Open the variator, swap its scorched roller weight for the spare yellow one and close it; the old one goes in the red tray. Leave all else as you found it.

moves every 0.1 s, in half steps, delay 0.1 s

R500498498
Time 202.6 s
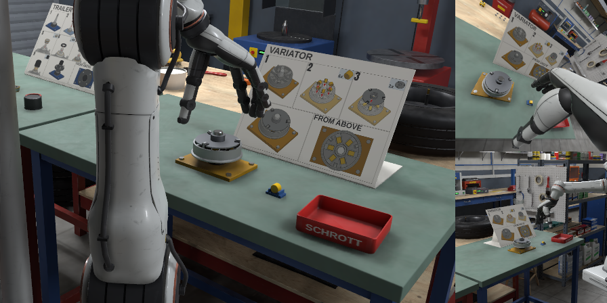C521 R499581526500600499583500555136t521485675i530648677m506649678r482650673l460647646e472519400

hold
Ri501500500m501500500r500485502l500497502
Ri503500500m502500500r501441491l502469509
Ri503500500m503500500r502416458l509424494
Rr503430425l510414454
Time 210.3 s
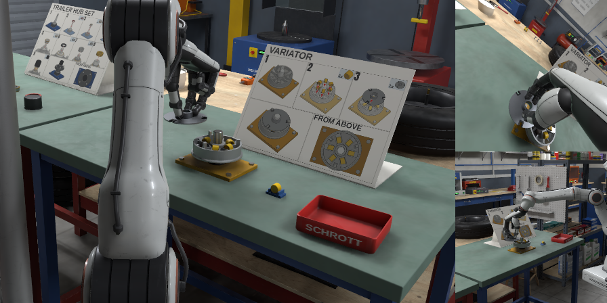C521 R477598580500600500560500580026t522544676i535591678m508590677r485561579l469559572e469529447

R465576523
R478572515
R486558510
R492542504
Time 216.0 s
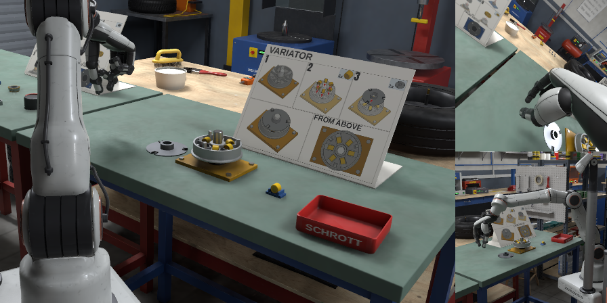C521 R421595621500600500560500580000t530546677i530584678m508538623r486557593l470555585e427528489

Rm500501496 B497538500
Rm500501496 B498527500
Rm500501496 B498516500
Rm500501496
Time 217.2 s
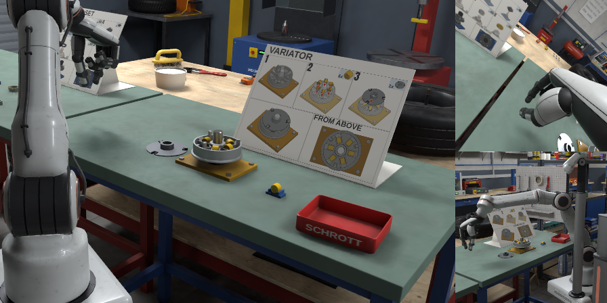C521 R409595635500600500560500580000t530546677i530584678m508544607r486557593l470555585e416528503

Rm500502497
R506498494500504500500m500502497
R519498483498512500500m500502497
R535498467496524500500m500502497
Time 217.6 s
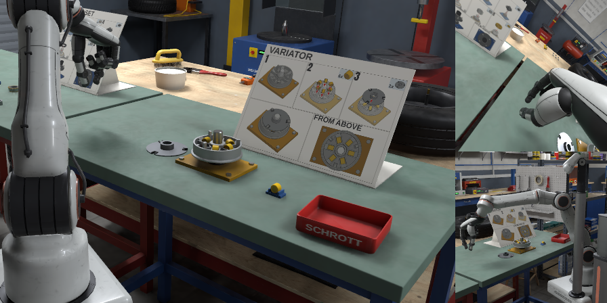C521 R410595634500600500562500579000t530546677i530584678m508547602r486557593l470555585e416528503

R551500453496536502500m500502497
R562502446494544500500m500502497
R568500440492548500500m500502497
R568500438492550500500m500503497
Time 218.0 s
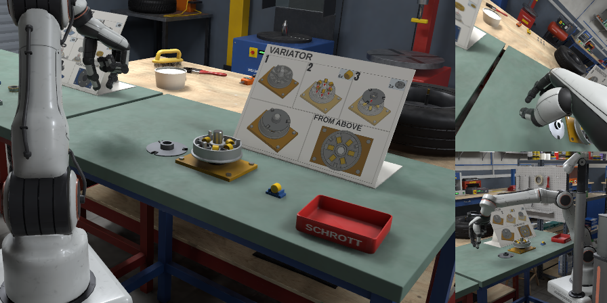C521 R422595624499600498581502559000t530546677i530584678m508549598r486557593l470555585e417526500

R570500438492550500500m500503497
R570502438490550500500m500503497
R572502438490548500500m500503497
R572502438490550500500m500503497
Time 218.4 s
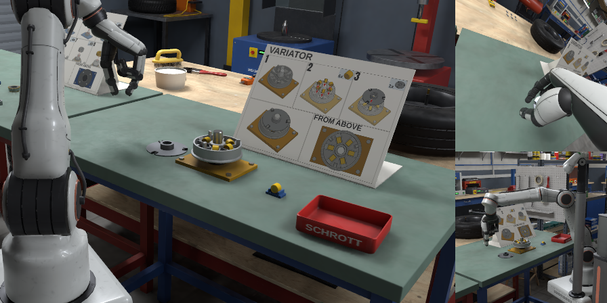C521 R437595611496600494597506525002t530546677i530584678m508553594r486557593l470555585e420525498

R570500438490550500500m500503498
R570502438488550500500m500502498
R570502436488550500500
R570502438490548500500
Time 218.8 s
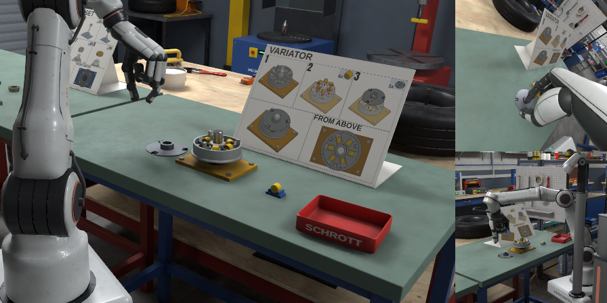C521 R452595598492599491599507487003t530546677i530584678m508557591r486557593l470555585e423525498

R570502438490548500500
R572502438490550500500
R572502436490550500500
R572502436490550500500
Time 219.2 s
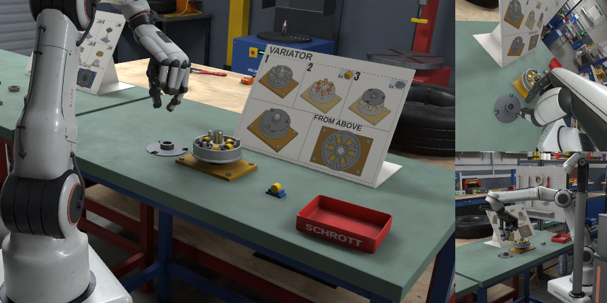C521 R467596584488599490587506452003t530546677i530584678m508557591r486557593l470555585e428525499

R570502438490548500500
R570502438490548500500
R568502440490546502500
R558502448492540502500
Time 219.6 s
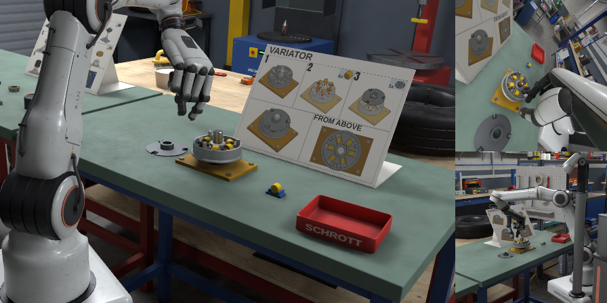C521 R482596571484598490564503423003t530546677i530584678m508557591r486557593l470555585e434526500

R543502459494532500500
R529502471494520500500
R514500486496508500500
hold
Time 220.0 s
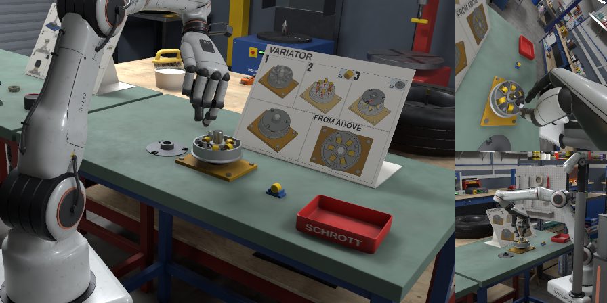C521 R490596564481598491548501412003t530546677i530584678m508557591r486557593l470555585e440528502

hold
R498500496
hold
hold
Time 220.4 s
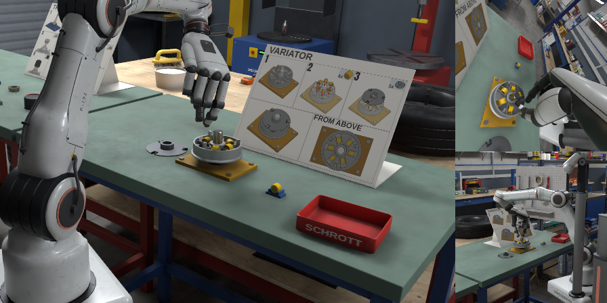C521 R490597564482598490547500412003t530546677i530584678m508557591r486557593l470555585e440528502

hold
R504514490
R506530484
R509538480
R507538480
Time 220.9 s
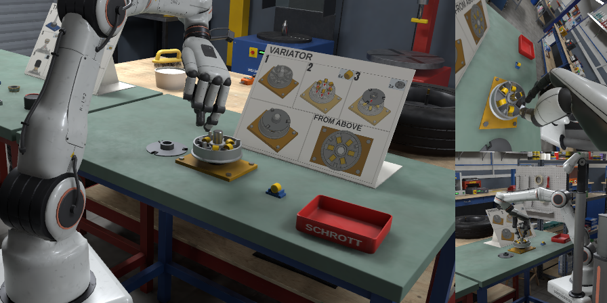C521 R491600562481598490547500412003t530546677i530584678m508557591r486557593l470555585e440528501

R504530486
R502520492
R500516494
R498514496
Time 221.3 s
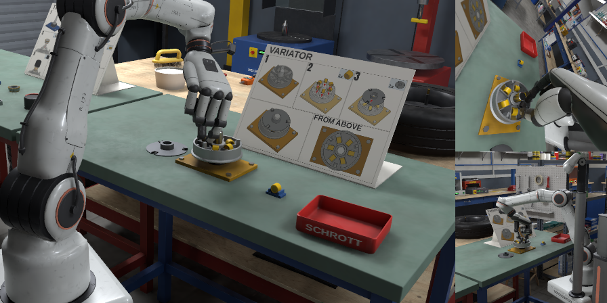C521 R492607560481598490548500412003t530546677i530584678m508557591r486557593l470555585e440527500

R498512498
R500510498
Ri500502501
Ri500504501
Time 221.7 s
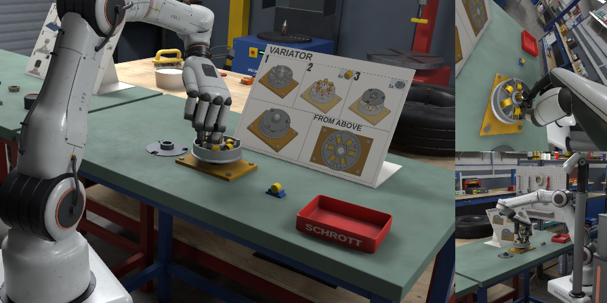C521 R491610560481598490547500412003t530546677i530583678m508557591r486557593l470555585e440527500

R502502498500500500500i500505502
Ri500507502
Rt499505500i501504502
Rt499510499i501503501
